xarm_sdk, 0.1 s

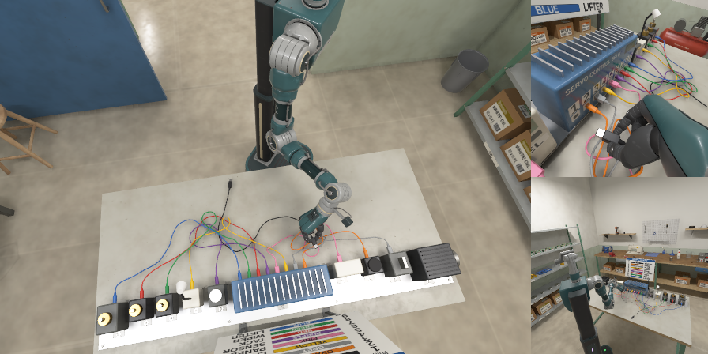R 392 -518 87, 32 -25 -91, -64 -77 -1, 5, tips 16 31 125, 16 57 125, 7 45 63, -11 43 56, -22 42 51. Base. Camera 330 -775 1142, -19 34 -92, 86 51 1
arm.set_servo_cartesian([391.7, -517.7, 86.6, -179.2, -24.1, -39.9])
arm.set_gripper_position(43)
arm.move_thumb(16.3, 31.1, 124.7)
arm.move_index(16.4, 57.2, 125.2)
arm.move_middle(6.7, 44.7, 62.8)
arm.move_ring(-10.5, 42.6, 55.7)
arm.move_little(-22.1, 41.7, 51.0)
base.move(0.0, 0.0, 0.0)

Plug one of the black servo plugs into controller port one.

arm.set_servo_cartesian([395.7, -534.2, 79.2, -179.3, -24.0, -45.9])
arm.set_gripper_position(0)
arm.move_thumb(17.3, 41.7, 121.7)
arm.move_index(17.6, 46.6, 121.9)
arm.move_ring(-10.7, 42.9, 55.4)
arm.move_little(-21.5, 41.3, 51.4)
base.move(-0.1, 0.1, 0.0)
